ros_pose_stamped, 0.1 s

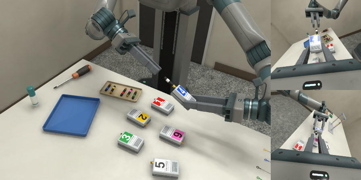R 562 349 200, -6 89 -46, 86 28 43, 18. L 563 495 139, 29 -94 -19, -93 -22 -31, 49. Camera 1135 745 702, -58 -49 -65, -65 76 0
right_pose: {position: {x: 0.5622, y: 0.3489, z: 0.2000}, orientation: {x: -0.411, y: -0.749, z: -0.438, w: 0.280}}
right_gripper: {position: 0.0180}
left_pose: {position: {x: 0.5633, y: 0.4950, z: 0.1395}, orientation: {x: 0.539, y: -0.550, z: 0.566, w: 0.293}}
left_gripper: {position: 0.0491}

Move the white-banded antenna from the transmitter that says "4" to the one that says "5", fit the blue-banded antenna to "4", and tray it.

right_pose: {position: {x: 0.5612, y: 0.3674, z: 0.1913}, orientation: {x: -0.502, y: -0.690, z: -0.398, w: 0.337}}
left_pose: {position: {x: 0.5631, y: 0.4951, z: 0.1395}, orientation: {x: 0.540, y: -0.550, z: 0.565, w: 0.293}}
left_gripper: {position: 0.0394}
